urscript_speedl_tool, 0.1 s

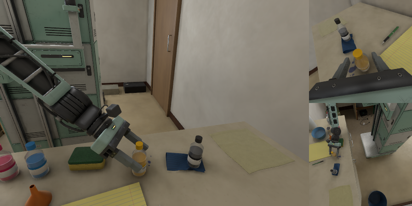R -24 309 316, 80 59 -14, -18 0 -98, 66. Camera 1166, 2 42 91, 100 -5 0

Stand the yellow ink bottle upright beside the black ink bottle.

speedl(in_tool([-0.004, 0.005, 0.008, 0.00, 0.00, 0.00]), a=5)
rq_move(103)
